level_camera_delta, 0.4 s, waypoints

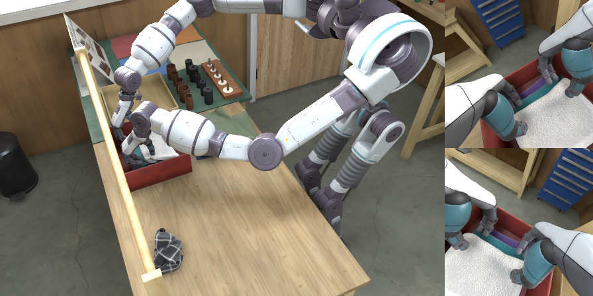R -416 1133 1230, 37 93 2, -83 34 -44, 39, tips 21 29 153, 30 87 155, 6 88 154. L -359 1134 1109, 27 93 25, 90 -34 28, 39, tips 22 -28 153, 29 -88 154, 6 -87 155. Base. Camera 1221, -3 71 71, 100 4 0

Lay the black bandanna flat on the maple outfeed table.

R510383501489499529501t500500500i500500500m500500500 L510384498487499528500t500501500i500500500m500500500 B500500500
